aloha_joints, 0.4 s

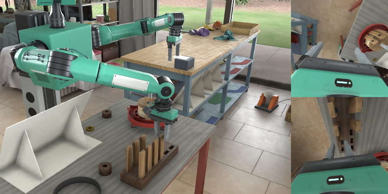R joints 103 26 -119 66 -69 74 132, 742 -217 152, 0 0 -100, -99 14 0, 32. L joints 97 62 -79 102 97 -106 41, 559 377 304, 0 -1 -100, 0 -100 1, 110. Torso joints 581. Base. Camera 1111 -1149 768, -39 82 -41, 90 44 2
[1.691, 1.087, -1.376, 1.777, 1.693, -1.842, 0.713, 1.00, 1.797, 0.446, -2.069, 1.149, -1.209, 1.298, 2.311, 0.29, 0.581, 0.000, 0.000, 0.000]

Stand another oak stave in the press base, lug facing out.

[1.691, 1.087, -1.376, 1.777, 1.693, -1.842, 0.713, 1.00, 1.797, 0.444, -2.074, 1.153, -1.217, 1.291, 2.317, 0.00, 0.581, 0.000, 0.000, 0.000]
